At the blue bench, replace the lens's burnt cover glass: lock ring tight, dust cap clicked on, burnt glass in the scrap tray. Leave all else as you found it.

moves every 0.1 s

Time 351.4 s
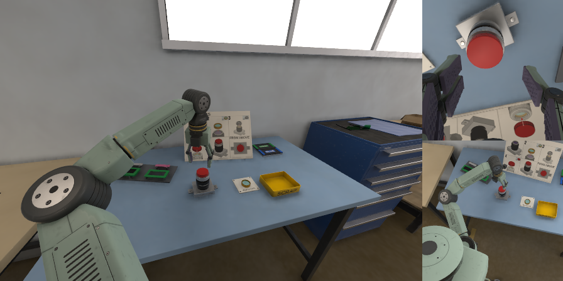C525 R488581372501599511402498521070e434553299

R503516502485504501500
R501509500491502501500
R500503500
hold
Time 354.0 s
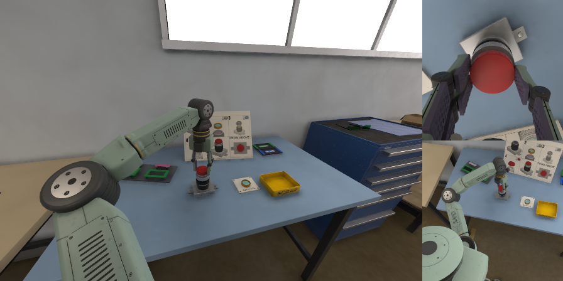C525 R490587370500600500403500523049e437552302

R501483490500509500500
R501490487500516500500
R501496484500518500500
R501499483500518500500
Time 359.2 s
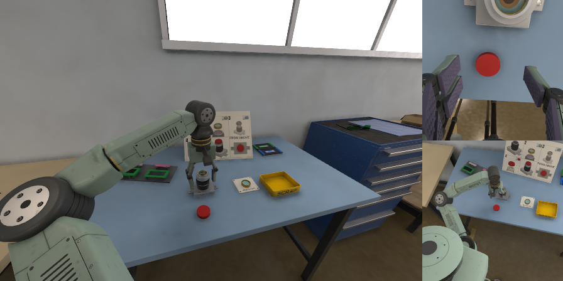C525 R492586352500600499596500527072e429555294

R499498521500517500500e509497510
R499499522501518500500e509491506
R498499522501518500500e509495508
R498500522501518500500
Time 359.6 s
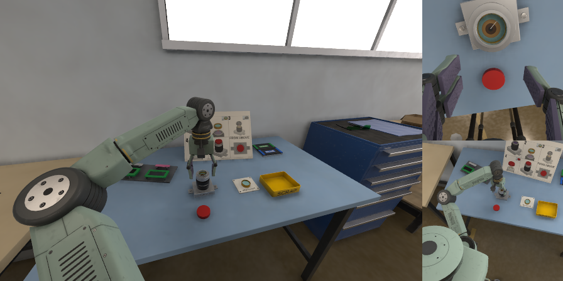C525 R491586361500600499600500501072e433553298

R499502522500518500500
R499505520500517500500
R499510518501518500500
R499516511501518500500
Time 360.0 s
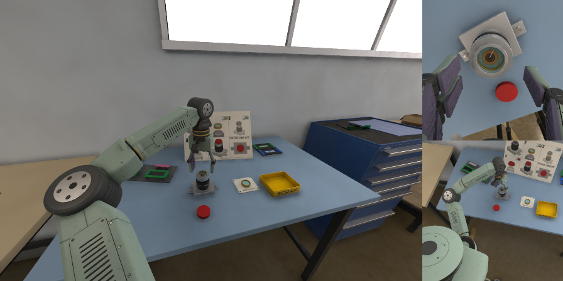C525 R490588370500600499597500474072e437557304

R500519504501516500500
R500517501501509501500
R500513500
R500507500500500500500
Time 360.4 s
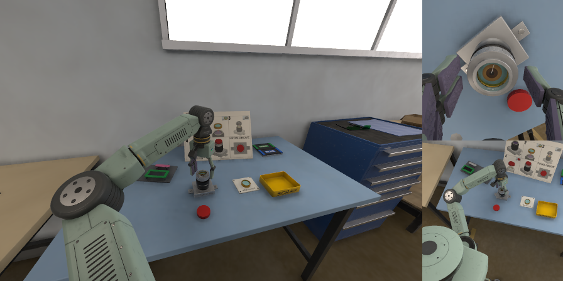C525 R490595371499600500591501460072e436561305

hold
R500500500
R500500500500500500475
hold
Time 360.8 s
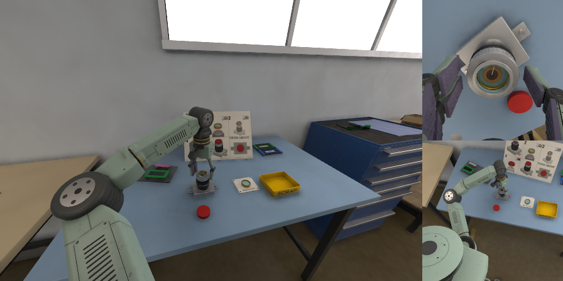C525 R490596371500600500592500460071e435561305

hold
hold
hold
hold
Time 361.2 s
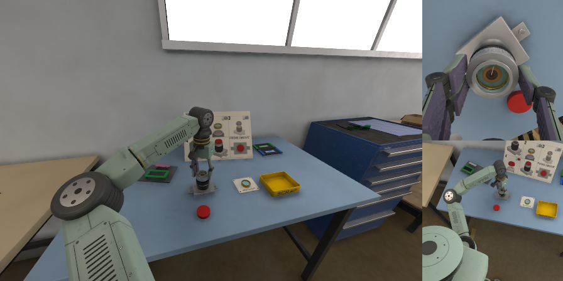C525 R490596371500600500592500460056e435561305

hold
hold
hold
hold
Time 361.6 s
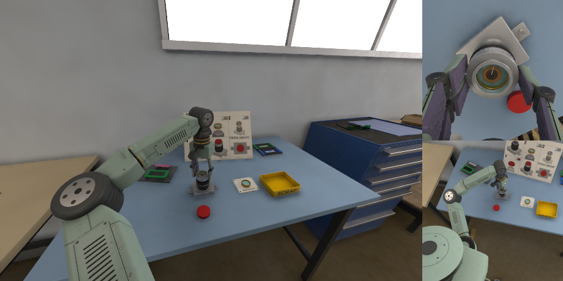C525 R490596371500600500592500460056e435561305

R500500500500492500500
R500500500500482500500
R500500500500470500500
R500500500500460500500
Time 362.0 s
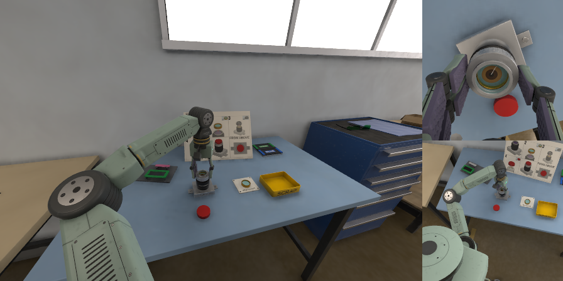C525 R490596371500600500600500491056e435560304

R500500500500453500500
R500500500500449500500
R500500500500447500500
R500500500500447500500
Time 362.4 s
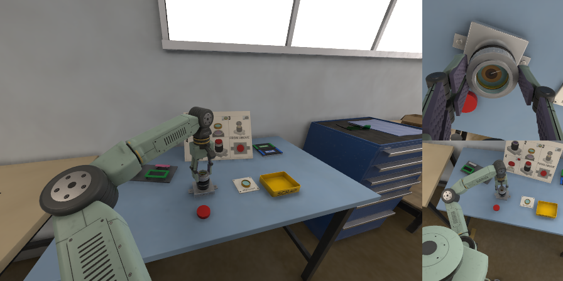C525 R490596371500600500579500562056e436556302

R500500500500446500500e503483493
R500500500500446500500
R500500500500446500500
R500500500500447500500e500498499
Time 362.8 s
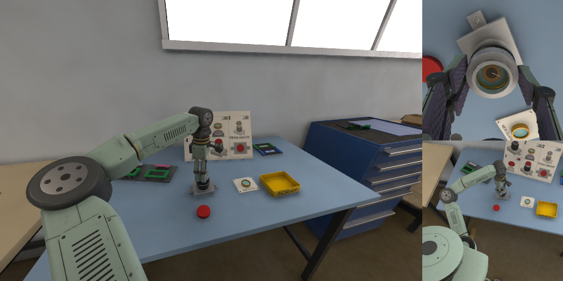C525 R490595371500600500510500600056e437548299

R500500500500447500500
R500500500500448500500e499503501
R500500500500446500500e500502501
R501499500500446500500e499503501
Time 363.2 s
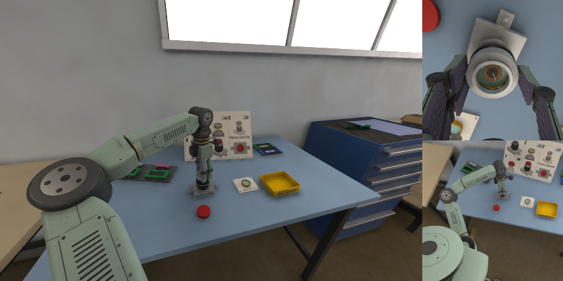C525 R490595371500600500436500577056e437549299

R501499500500446500500e500501501
R500499500500447500500
R500499500500447500500e500500500
R500499501500447500500
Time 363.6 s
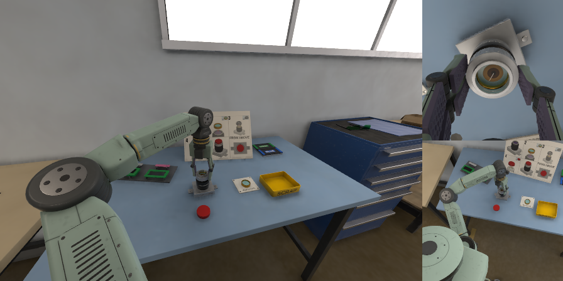C525 R490595371500600500402500519056e437549299

R500499501500446500500e501500501
R500499501500447500500e500501501
R500499501500447500500e500499499
R500499501500446500500e500501501
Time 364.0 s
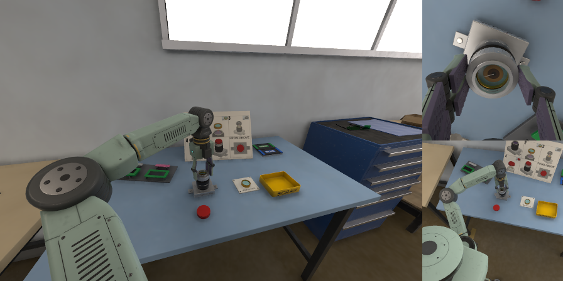C525 R490595371500600500424500434056e437549299

R500499501500446500500
R500499501500447500500e500501501
R500499501500446500500e500501500
R500499501500447500500e502497499
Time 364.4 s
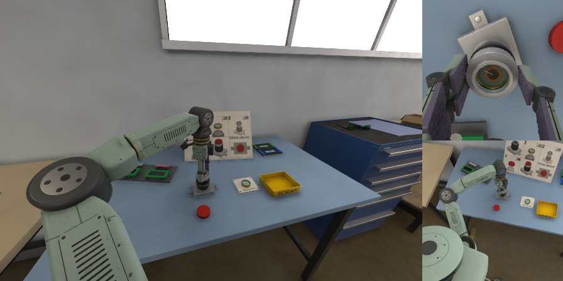C525 R490595371500600500484500401056e437549299

R500499501500447500500e501499500
R500498501500450500500
R500498500500468500500e501496499
hold
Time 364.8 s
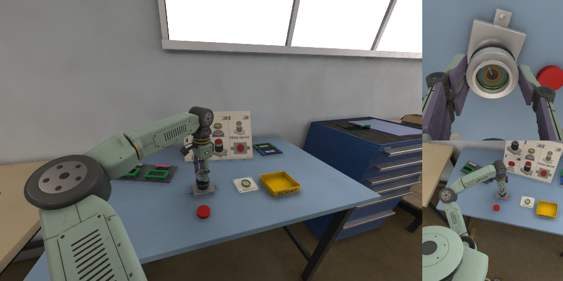C525 R490595371500600500549500413056e437547299

hold
R500499500500500500500
R500499500500500500510
R500499500500499500509
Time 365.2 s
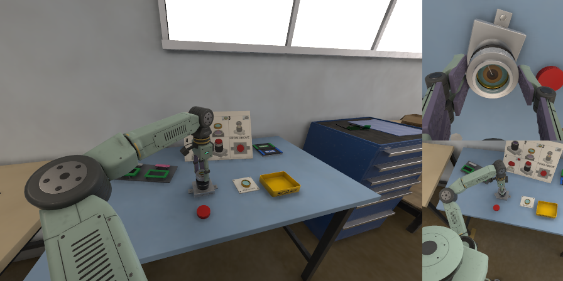C525 R490595371500600500549500413060e437548299

R500501500500503500500
R500502500500522500500
R500501500500543500500
R500500500500554500500
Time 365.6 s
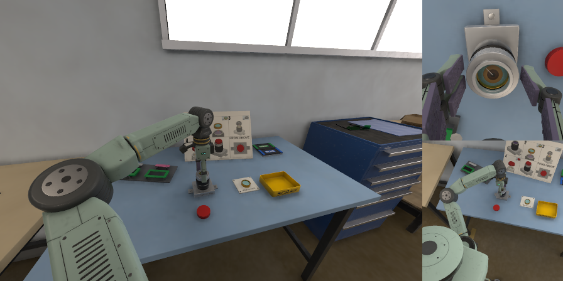C525 R490595371500600500510500401065e437550300

R500500500500556500500
R500500500500556501500
R500500500500555501500
R500501500500554500500e498516506
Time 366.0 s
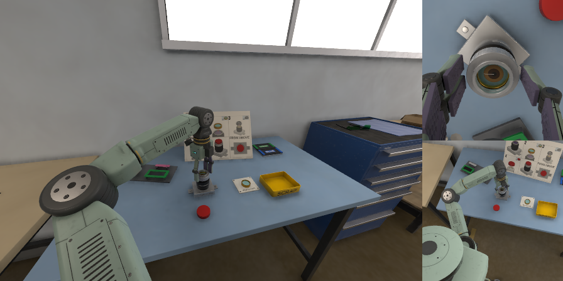C525 R490595371500600500442500419065e436556302

R500500500500555500500
R500500500500555500500e500501500
R500500500500555500500
R499500500500556500500e500496498
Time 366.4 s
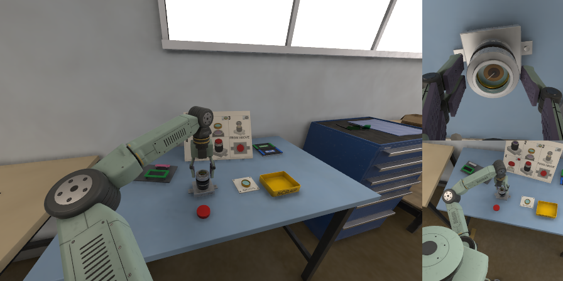C525 R490595371500600500400500498065e435559303

R500501500500554500500e500496498
R500500500500555500500
R500499500500555500500e500501501
R500500500500555500500e500497499
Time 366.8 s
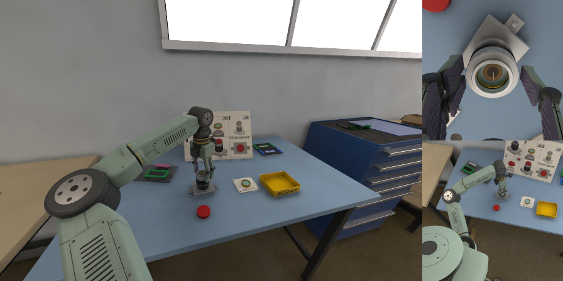C525 R490595371500600500430500572065e435558303

R500500500500555500500
R500500500500555500500e500501500
R500500500500556500500e500498499
R500500500500555500500
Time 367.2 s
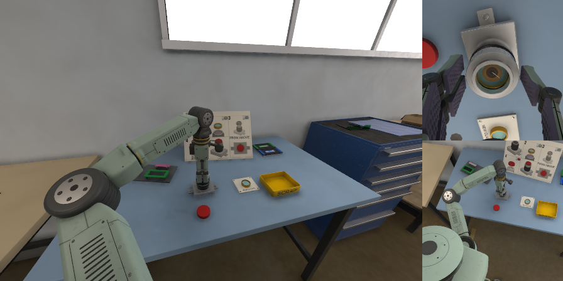C525 R490595371500600500505500600065e435558303

R500500500500555500500e500498499
R500501500500555500500e500496498
R500500500500551500485
R500500500500532500500
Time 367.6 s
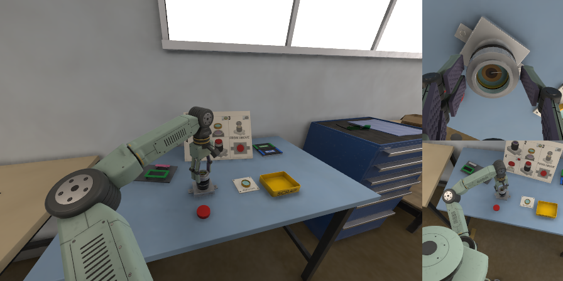C525 R490595371500600500572500569063e435559303

R500500500500510500500
R500500500500479500500
R500499500500456500500
R500499500500446500500
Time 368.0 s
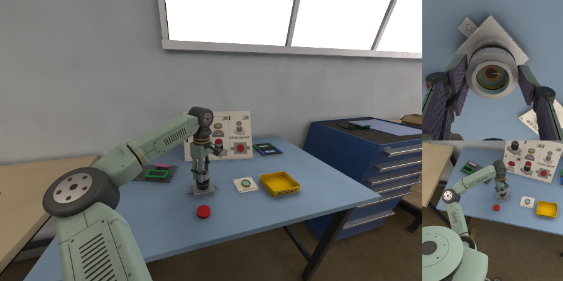C525 R490595371500600500550500586056e436557303

R500499500500444500493
R500499500500444500500
R500499500500445500500
R500499500500443500500
